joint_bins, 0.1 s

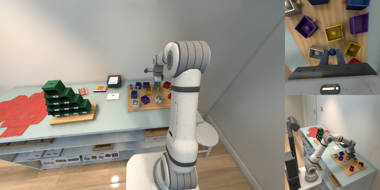R joints 3 25 95 0 60 -85, 602 -26 87, 0 0 -100, 99 -13 0, 24. Torso joints 408. Base. Camera 5 142 584, 72 -7 -69, -9 -100 0

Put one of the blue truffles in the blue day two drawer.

117 128 127 128 129 139 51 128 128 128 128
